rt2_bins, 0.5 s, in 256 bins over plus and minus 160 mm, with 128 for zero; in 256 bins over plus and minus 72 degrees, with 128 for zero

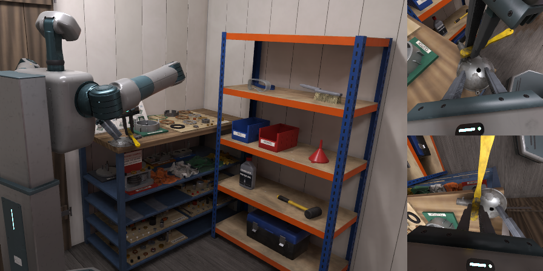R 593 128 934, 32 16 -94, -81 56 -18, 21. L 562 187 906, 32 -57 -75, -88 -48 -1, 58. Base. Camera -822 -1152 1470, 84 47 -28, 50 -86 4

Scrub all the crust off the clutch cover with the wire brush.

0 140 142 122 125 124 125 254 128 128 128 128 128 128 140 128 128 128
